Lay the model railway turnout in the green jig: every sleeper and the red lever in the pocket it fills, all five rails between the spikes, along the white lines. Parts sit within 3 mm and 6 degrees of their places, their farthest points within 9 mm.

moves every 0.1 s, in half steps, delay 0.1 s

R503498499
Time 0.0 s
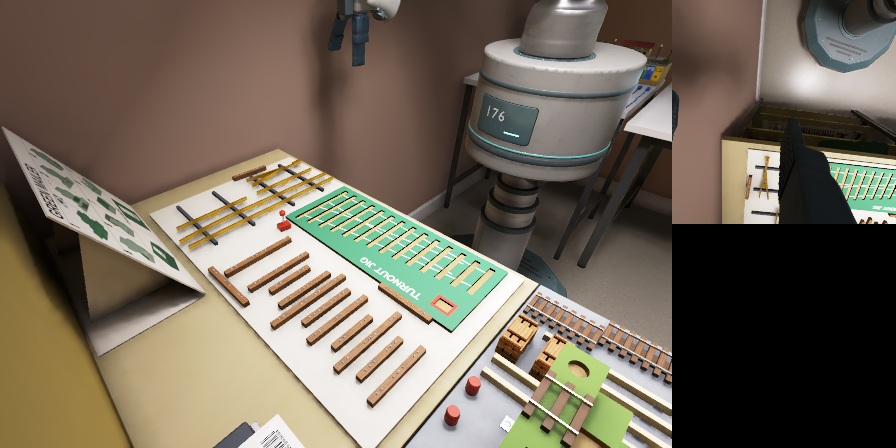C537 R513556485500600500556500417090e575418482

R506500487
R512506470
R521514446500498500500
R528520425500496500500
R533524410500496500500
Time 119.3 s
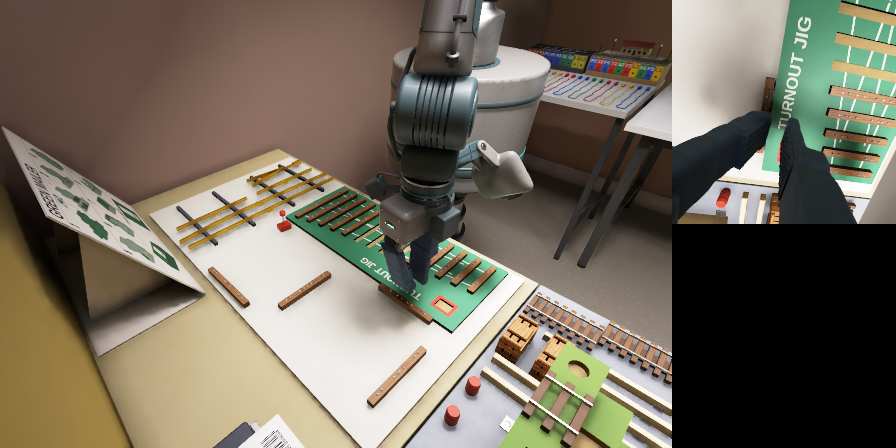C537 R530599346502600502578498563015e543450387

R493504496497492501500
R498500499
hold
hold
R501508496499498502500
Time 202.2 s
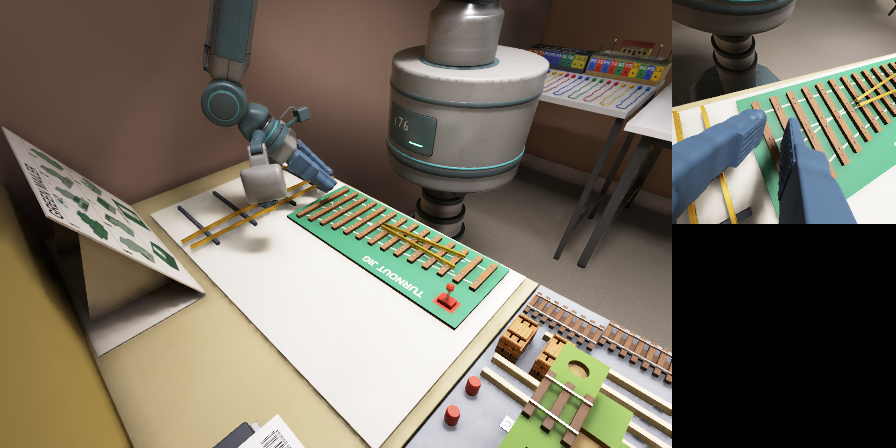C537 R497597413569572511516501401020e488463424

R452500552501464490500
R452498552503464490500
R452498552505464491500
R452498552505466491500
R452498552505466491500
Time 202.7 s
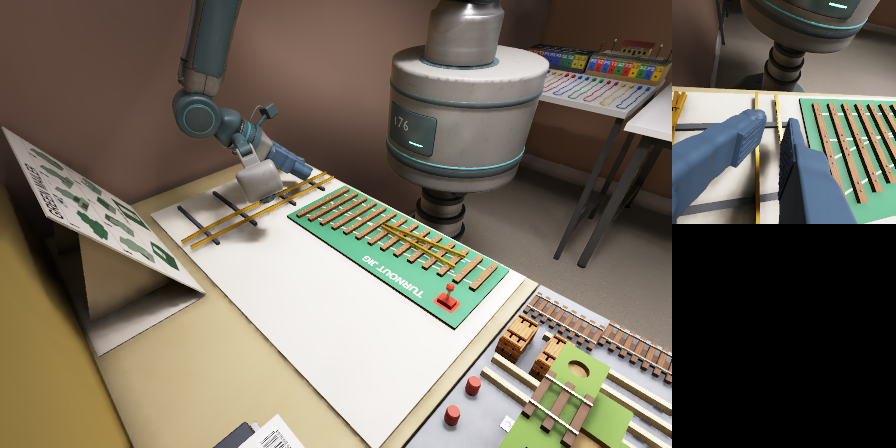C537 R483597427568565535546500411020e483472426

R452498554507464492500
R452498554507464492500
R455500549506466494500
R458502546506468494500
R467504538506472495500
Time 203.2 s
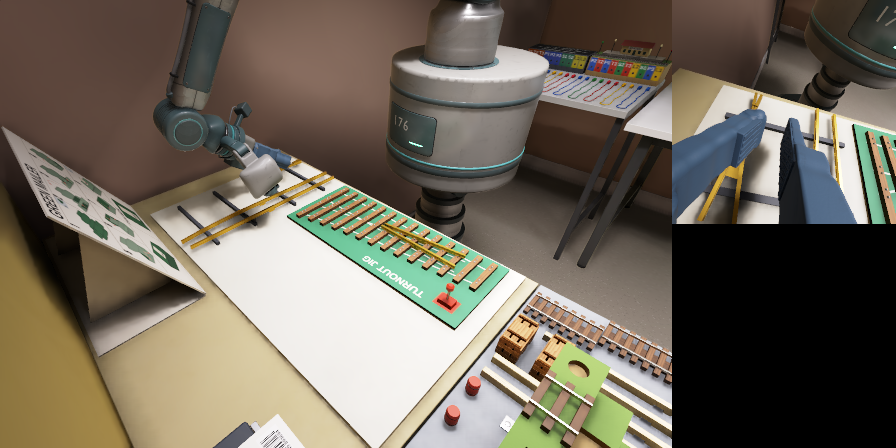C537 R470597440559558557570499429020e480480426

R476506528505480497500
R486504517504488499500
R496502507503494499500
hold
R503498499
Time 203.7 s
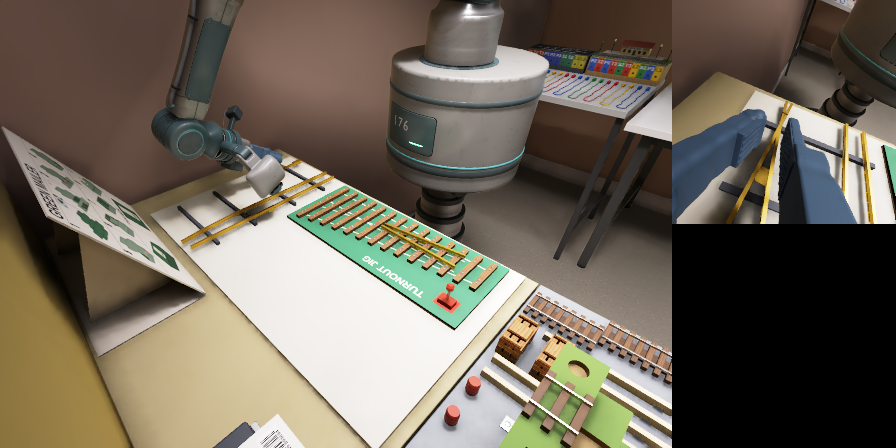C537 R465598446552554566579499438020e479484426

hold
hold
hold
R504498499
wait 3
R499502496501500503500
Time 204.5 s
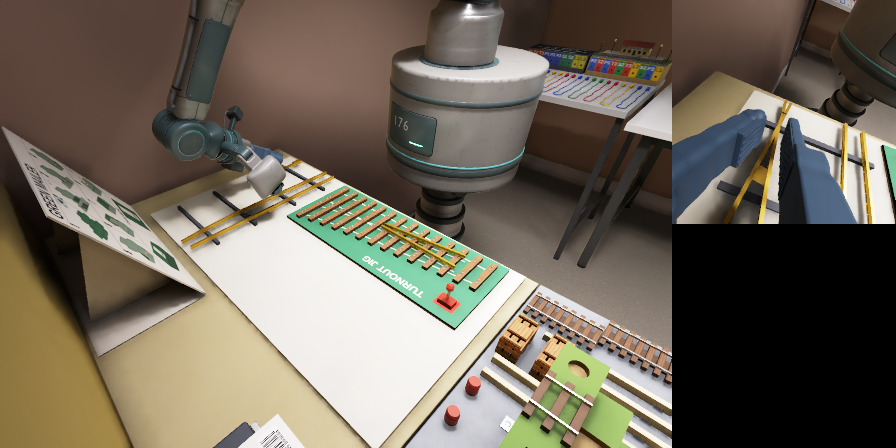C537 R465598445552554566579500438020e480484426

R499506491501500504500
R498506493
R501506498
R502514501
R502520501
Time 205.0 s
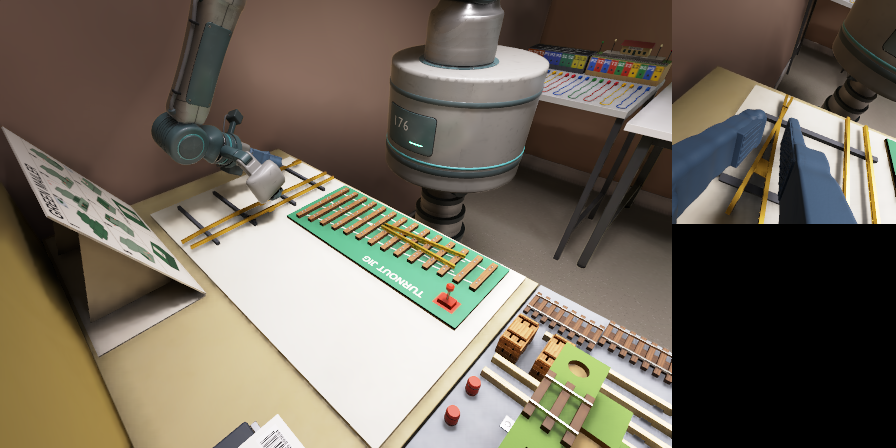C537 R465600444551555566579501438020e480485425

R499518502
R499512504
R499508504
R500504500
hold
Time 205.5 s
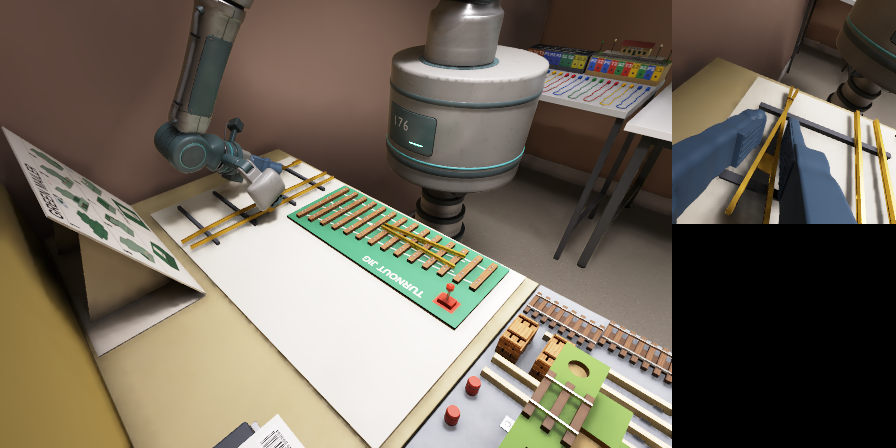C537 R464605445551555566579501438020e479490425

hold
R502498501502500501492
hold
hold
hold
hold
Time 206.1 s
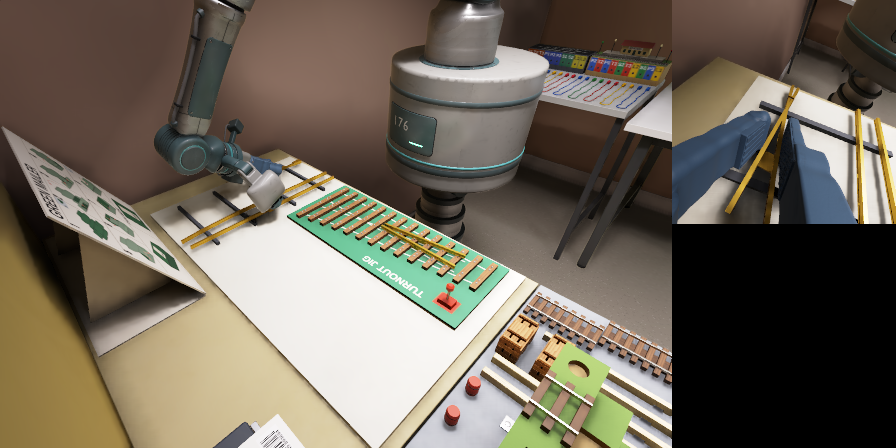C537 R464605444551554567579502438016e479490424

hold
R504476501499500502495
R504456499499500502504
R509456490498508499500
R521470481501518498500
R530482470501528498500
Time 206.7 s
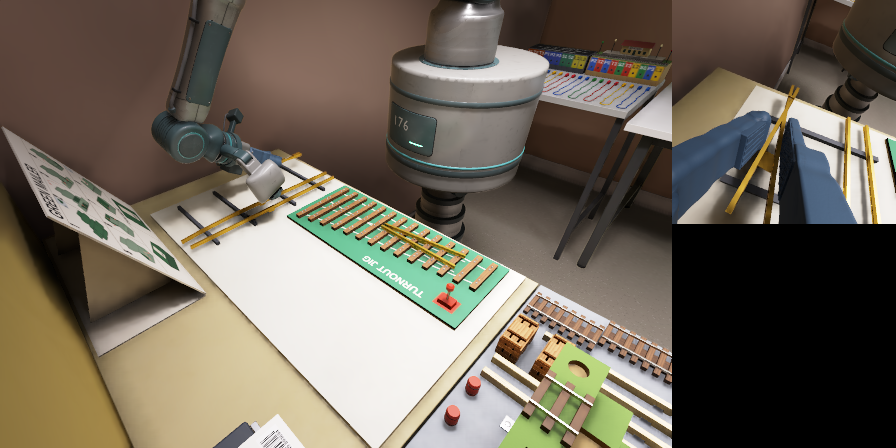C537 R465599444552555565578502437015e480484425

R537488461500534500500
R538494460498538499500
R540496460498538499500
R540496460498538499500
R540496460500538500500
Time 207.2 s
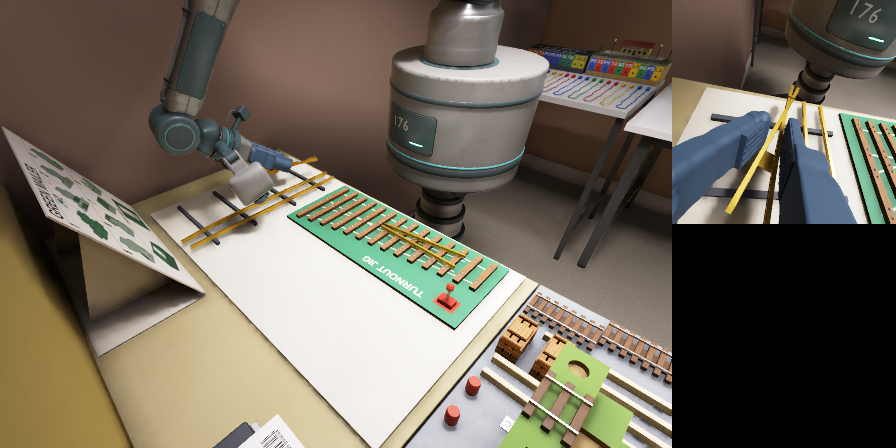C537 R474597435569555547556501417015e479483427

R540498460500540500500
R540498460498538499500
R540498458498538499500
R540498458498538499500
R540498460500538500500
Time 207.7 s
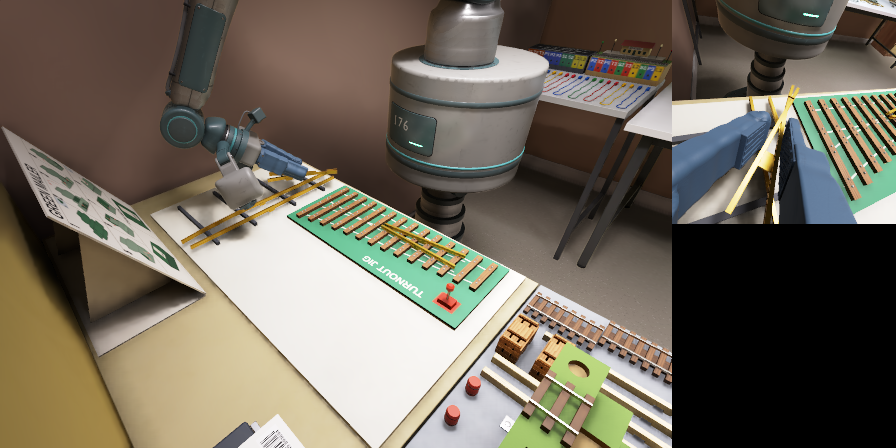C537 R484597424581555522525501403015e478481430

R539496462500538500500
R540498460498538499500
R540498460498538499500
R540498458498538499500
R540496458498538499500
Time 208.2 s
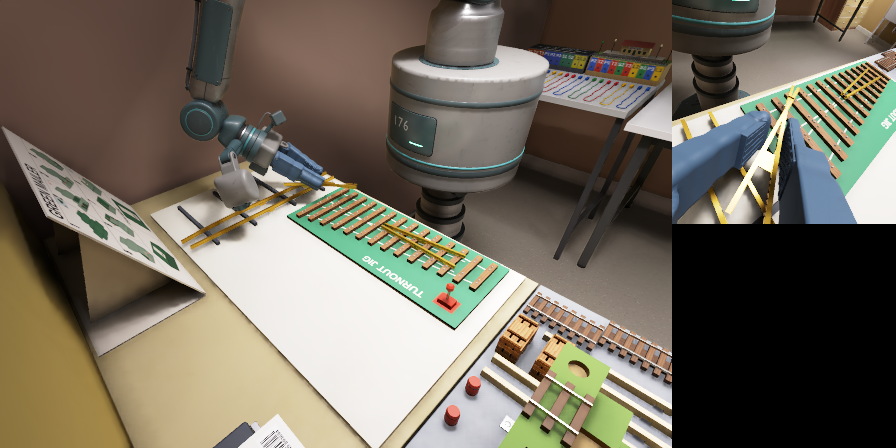C537 R494597414583555493491501400015e478476433

R540496460498538499500
R537498461499538502500
R537498463499536502500
R532498466500532500500
R525500474498524499500
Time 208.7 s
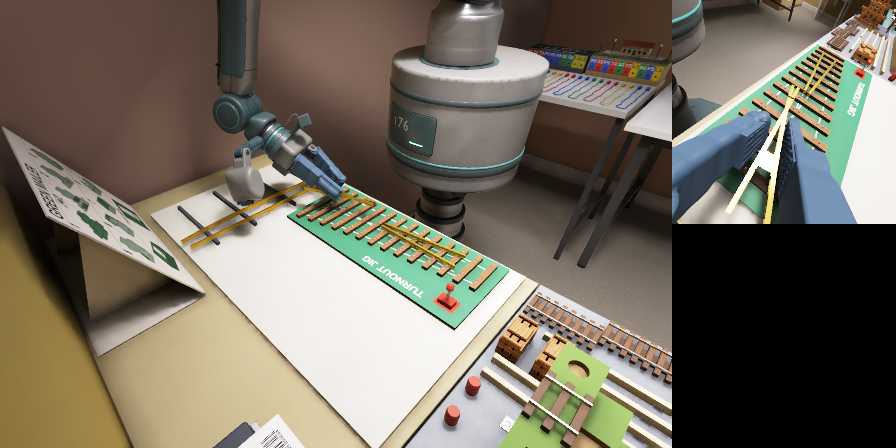C537 R504597403576555465459500409015e480470435

R518502483498516499500
R511500491500508500500
hold
hold
hold
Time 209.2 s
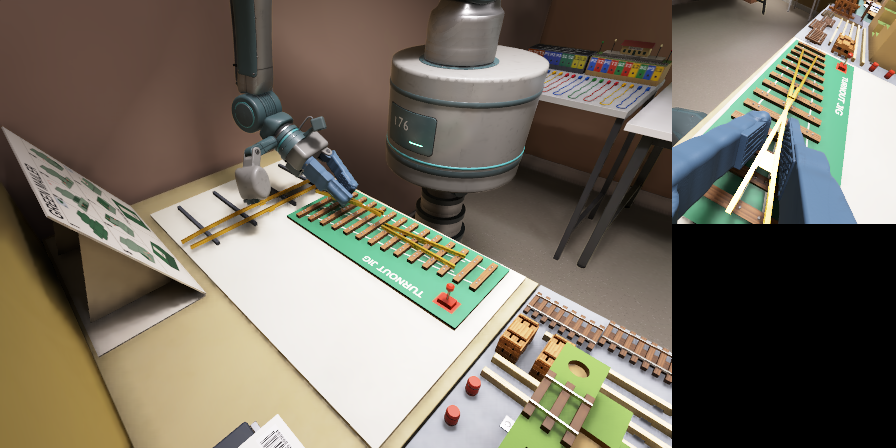C537 R508597399571555456447500415015e480469435

R503508499
R505518497
R505520497
R501516498
R501510498
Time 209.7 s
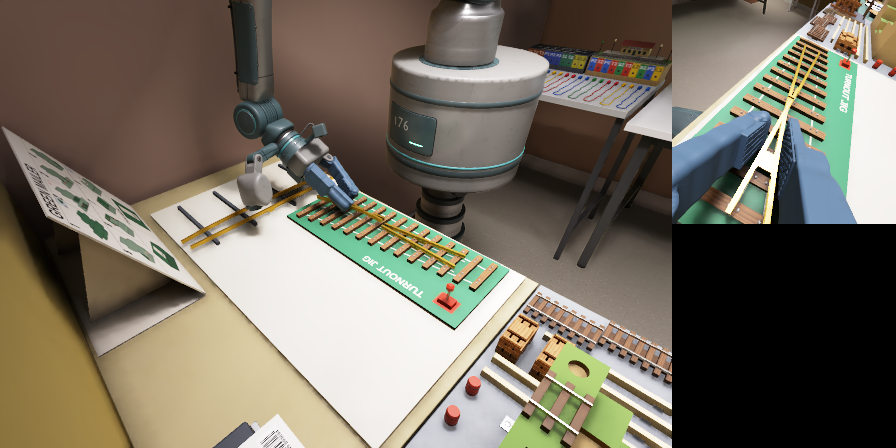C537 R508601399571554456447500415015e479472434

R502506501
R502502501
R502502501
R502500501502500501500
hold
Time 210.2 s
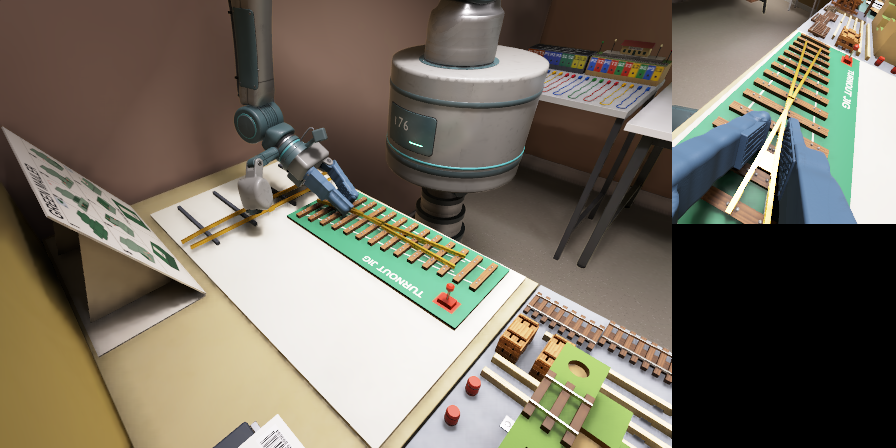C537 R508603399571555456447500415015e479474434

hold
hold
R502498501500500500510
R502498501500500500503
hold
hold
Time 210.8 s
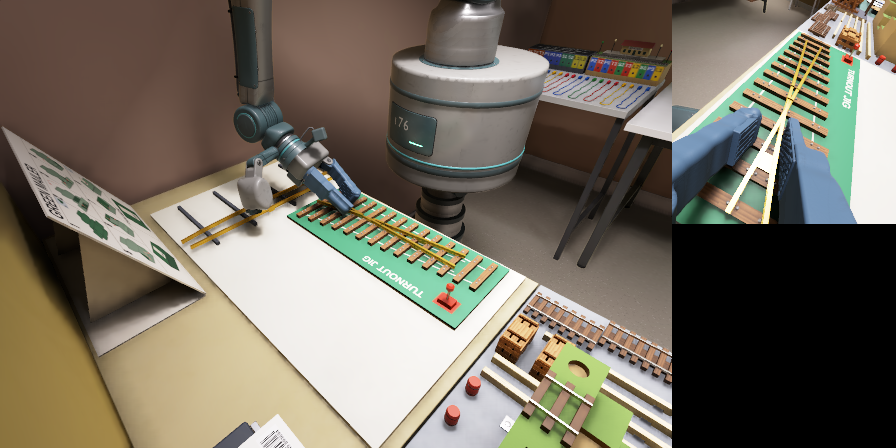C537 R508603399571555456447501415025e479474434

hold
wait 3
R503496499
R503494499
R501490498
R500486500
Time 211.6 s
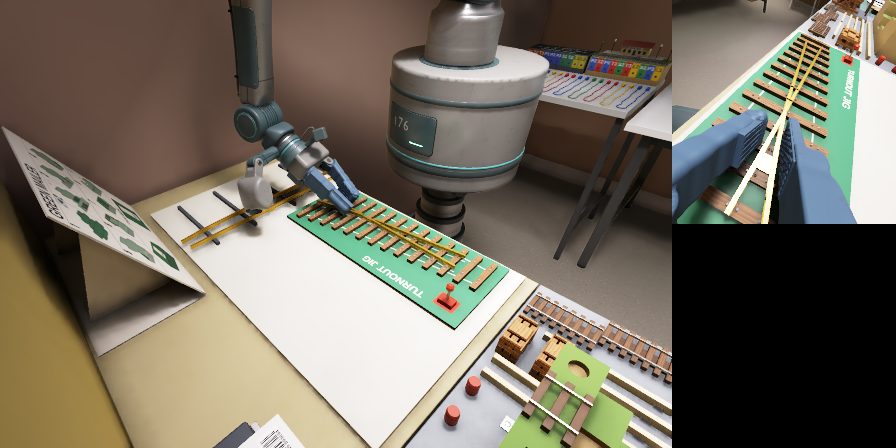C537 R508602399571555456447501415019e479473434

R500478500
R500474500500500500491
R493478502500494500500
R486486506500486500500
R476492509500476500500
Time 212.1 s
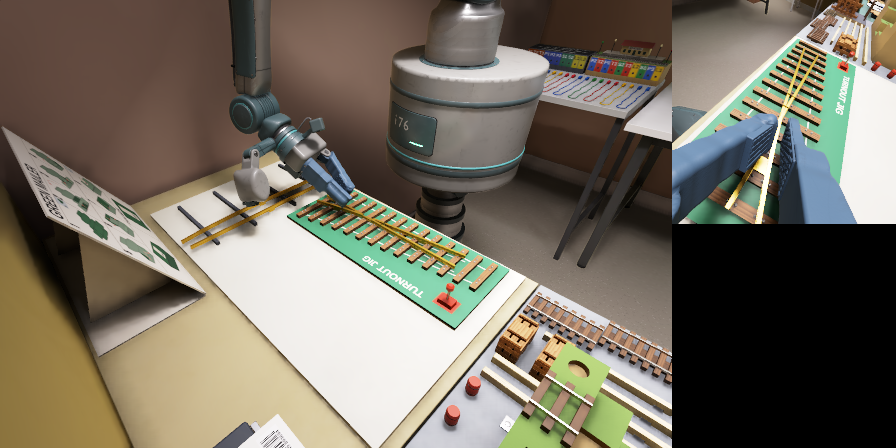C537 R507598399572555458450501414009e480469434

R469496511500470500500
R463498511500466500500
R458498512500464500500
R457496516500462500500
R457496516500462500500
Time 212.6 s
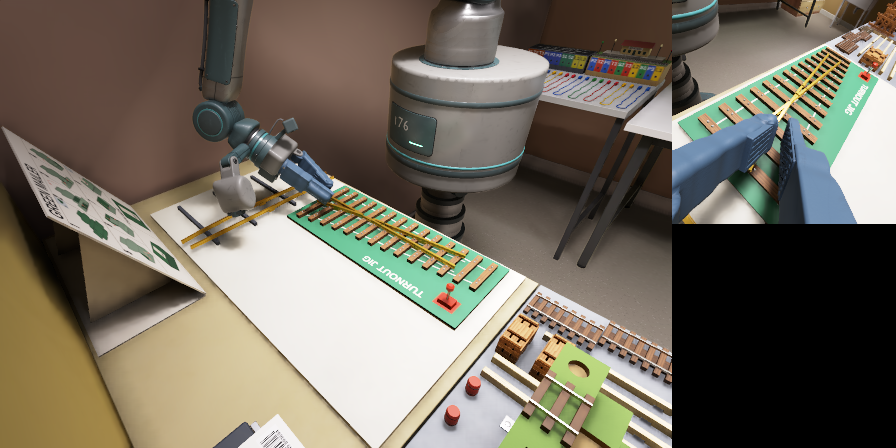C537 R497597402581555480476500403009e480474431

R458498514500462500500
R458498514500462500500
R458498514500464500500
R458498514500464500500
R460500515500462500500
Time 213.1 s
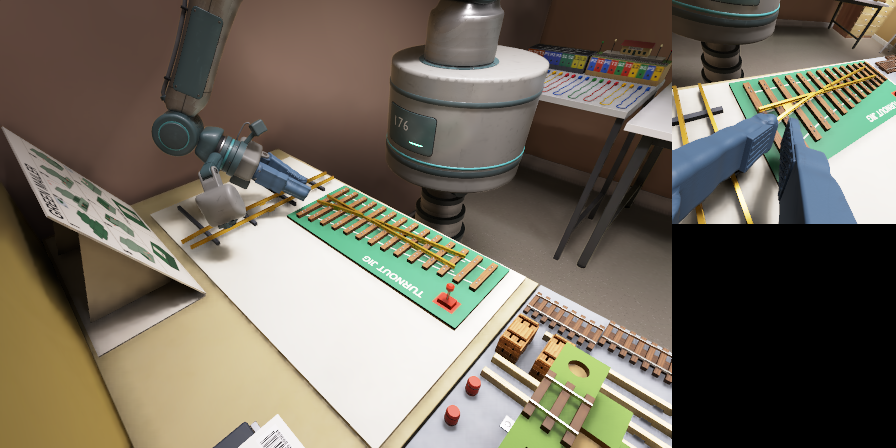C537 R485597405583554508509500400009e480483425

R457498516500462500500
R458498514500462500500
R458498514500462500500
R460498515500462500500
R460498515502462501500
